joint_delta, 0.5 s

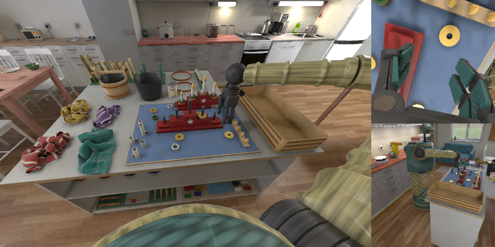R joints 154 69 26 124 -75 -78 -35, 568 -411 136, 1 0 -100, -97 23 -1, 70. Torso joints 559. Base. Head -20 43. Camera 128 -29 592, 69 -25 -68, -34 -94 0

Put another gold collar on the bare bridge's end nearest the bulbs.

R477606472538390480503500 B500500500
